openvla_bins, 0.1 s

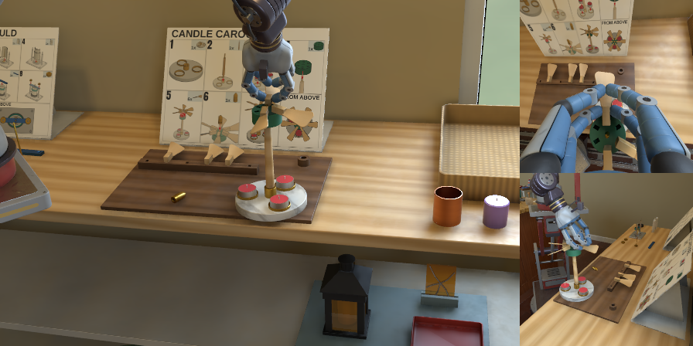R 22 -168 1390, 7 48 87, 99 10 -13, 0, tips 18 -7 146, 18 6 146, -18 12 146, -18 -13 146. Base. Camera 731, -7 -89 -45

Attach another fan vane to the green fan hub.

128 128 128 128 128 128 0 128 128 128 128 128 128 128 128 128 128 128 128 128 128 128
